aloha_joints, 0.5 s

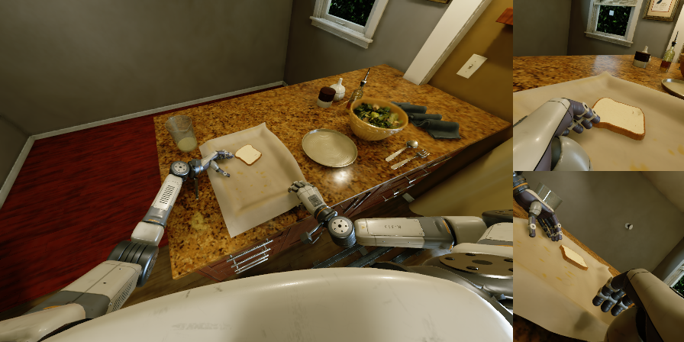R joints 26 68 -86 124 -52 -50 111, 419 -212 957, 52 15 -84, 81 23 54, 44, tips 15 17 124, 21 76 126, 4 76 126, -13 77 122, -28 78 109. L joints 29 12 -22 62 83 -45 -18, 635 35 943, -7 -78 -62, -95 25 -20, 86, tips 16 4 124, 21 -97 125, 4 -97 125, -12 -98 122, -28 -98 106. Torso joints 858. Base. Head -9 53. Camera 120 -12 1561, 60 -9 -80, -16 -99 0
[0.499, 0.206, -0.387, 1.079, 1.452, -0.792, -0.323, 0.90, 0.016, 0.004, 0.124, 0.021, -0.097, 0.125, 0.004, -0.097, 0.125, -0.012, -0.098, 0.122, -0.028, -0.098, 0.106, 0.458, 1.188, -1.500, 2.168, -0.910, -0.870, 1.929, 0.46, 0.015, 0.017, 0.124, 0.021, 0.076, 0.126, 0.004, 0.076, 0.126, -0.013, 0.077, 0.122, -0.028, 0.078, 0.109, 0.858, 0.000, 0.000, 0.000, -0.159, 0.926]

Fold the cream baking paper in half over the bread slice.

[0.495, 0.198, -0.377, 1.054, 1.470, -0.788, -0.382, 0.89, -0.002, 0.003, 0.121, 0.021, -0.097, 0.125, 0.004, -0.098, 0.125, -0.012, -0.098, 0.122, -0.028, -0.098, 0.106, 0.447, 1.196, -1.498, 2.175, -0.942, -0.880, 1.949, 0.27, 0.015, 0.023, 0.124, 0.021, 0.065, 0.126, 0.004, 0.064, 0.126, -0.013, 0.067, 0.122, -0.028, 0.068, 0.109, 0.858, 0.000, 0.000, 0.000, -0.161, 0.926]
